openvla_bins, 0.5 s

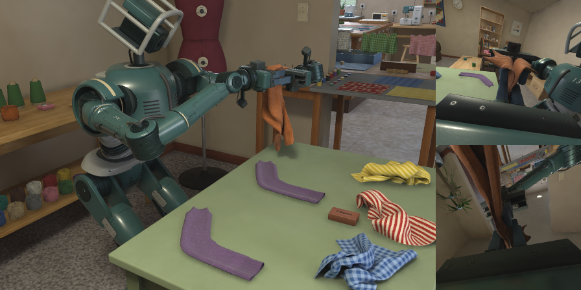R 188 -230 1308, 75 -26 61, -66 -33 68, 16. L 174 -198 1305, -75 24 -62, -66 -26 70, 4. Base. Camera 1362, -2 -94 -35

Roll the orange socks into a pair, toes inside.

126 125 125 128 128 128 46 128 128 128 128 128 128 9 128 128 128
